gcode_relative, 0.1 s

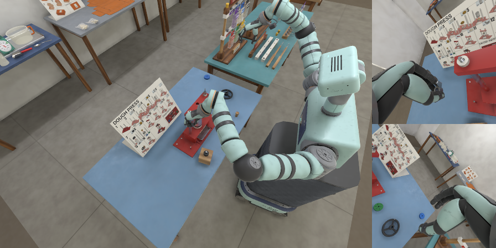R 499 -309 462, 0 0 -100, 100 5 0, 46, tips 12 10 105, 18 68 105, 3 69 105. L 616 202 301, -1 0 -100, -88 -47 1, 8, tips 13 -28 104, 18 -49 105, 3 -48 105. Base. Camera 425 638 1019, 25 -49 -83, -92 -39 -5

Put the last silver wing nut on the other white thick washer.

T1 G91 G1 X0.0 Y0.0 Z0.0 A0.0 B0.0 C0.0 S46.0
T2 G91 G1 X9.4 Y-13.5 Z15.0 A0.4 B-0.3 C1.1 S0.0
